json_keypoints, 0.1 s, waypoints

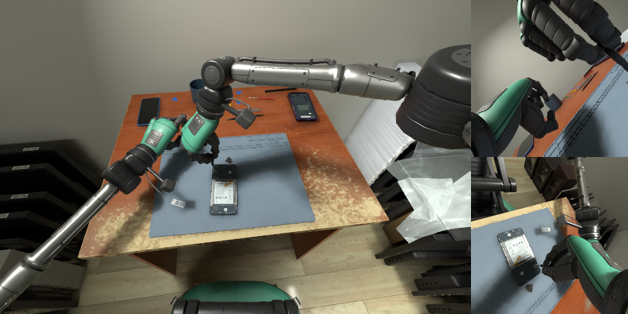R 456 67 847, 16 -19 -97, -52 82 -25, 0, tips 15 35 125, 21 48 122, 4 49 120, -9 33 67, -19 34 62. L 573 161 824, 74 -24 -63, -54 37 -76, 10, tips 17 -29 107, 18 -65 108, 7 -44 74, -10 -41 65, -21 -40 59. Base. Head 0 44. Camera 148 0 1257, 60 0 -80, 0 -100 0
{"right": {"points": [436.5, 89.8, 963.4, 460.8, 58.3, 849.7, 450.5, 74.7, 844.7], "thumb": [14.9, 35.2, 125.4], "index": [20.5, 47.8, 121.5], "middle": [4.3, 48.7, 119.7], "ring": [-8.7, 32.8, 67.2], "little": [-19.5, 33.8, 62.2]}, "left": {"points": [484.8, 190.4, 900.4, 564.8, 167.0, 812.8, 581.1, 155.9, 835.9], "thumb": [17.2, -29.0, 106.6], "index": [17.7, -65.1, 107.6], "middle": [6.7, -43.7, 73.6], "ring": [-9.6, -40.7, 65.5], "little": [-20.9, -39.6, 59.3]}, "base": [0.0, 0.0, 0.000], "head": [0.003, 0.766]}

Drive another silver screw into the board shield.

{"right": {"points": [431.3, 81.1, 963.4, 465.5, 60.9, 849.7, 449.8, 72.2, 844.8], "thumb": [14.8, 42.4, 123.6], "index": [19.9, 45.5, 120.3], "middle": [4.5, 45.9, 118.2], "ring": [-8.8, 32.0, 67.8], "little": [-19.0, 33.4, 62.5]}, "left": {"points": [485.9, 190.6, 900.9, 566.1, 167.0, 813.5, 581.9, 156.2, 835.9], "thumb": [17.3, -29.5, 105.7], "middle": [6.7, -43.7, 73.8], "ring": [-9.6, -40.7, 65.1], "little": [-20.7, -39.5, 59.3]}, "base": [0.7, -0.1, 0.000], "head": [0.004, 0.766]}
